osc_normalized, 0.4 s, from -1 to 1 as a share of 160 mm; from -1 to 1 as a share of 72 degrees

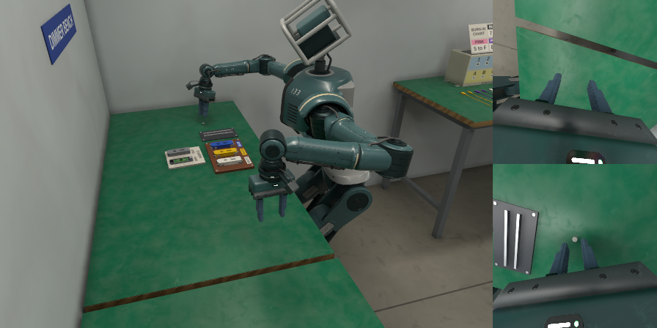R 501 -415 858, 16 14 -98, 66 -75 0, 24. L 250 518 942, 0 0 -100, 96 27 0, 50. Base. Camera 330 1313 1560, -2 -86 -50, -100 4 -2

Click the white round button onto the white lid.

[0.003, -0.001, -0.089, -0.094, 0.104, -0.002, 0.56, 0.000, 0.000, 0.000, 0.000, 0.000, 0.000, 0.08, 0.000, 0.000, 0.000]
